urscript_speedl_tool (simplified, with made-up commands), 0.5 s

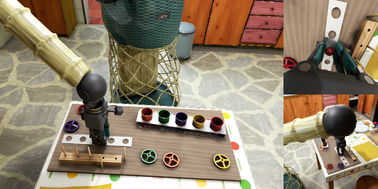R -134 661 487, 1 100 -1, -17 -1 -99, 27. Camera 1401, 1 68 73, 100 -2 0

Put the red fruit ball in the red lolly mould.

speedl(in_tool([0.169, -0.049, -0.058, 0.00, 0.00, 0.00]), a=5)
rq_move(195)
